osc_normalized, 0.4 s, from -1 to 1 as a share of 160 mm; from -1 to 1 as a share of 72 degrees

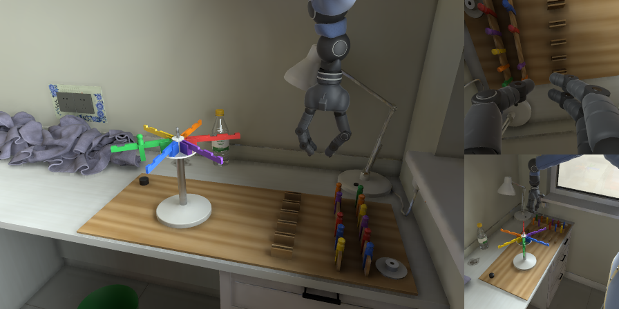R 795 -635 204, 0 2 -100, 19 98 1, 24, tips 0 -24 176, 15 23 178, -15 22 178. Base. Camera -56 -614 558, 88 24 -41, 25 -97 -1

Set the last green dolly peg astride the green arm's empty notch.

[0.184, -0.523, -0.287, -0.007, 0.003, 0.108, 0.69, 0.000, 0.000, 0.000, 0.000, 0.000, 0.000, 0.000, 0.000, 0.000, 0.000, 0.000, 0.000]
